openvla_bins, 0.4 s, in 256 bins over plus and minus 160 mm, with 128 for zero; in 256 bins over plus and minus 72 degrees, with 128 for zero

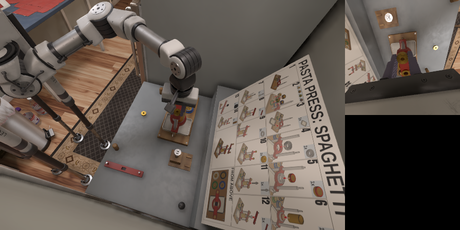R 18 -12 593, -7 53 84, -98 -18 4, 25. Camera 753, 6 -54 -84

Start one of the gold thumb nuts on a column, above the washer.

128 127 128 128 128 128 26
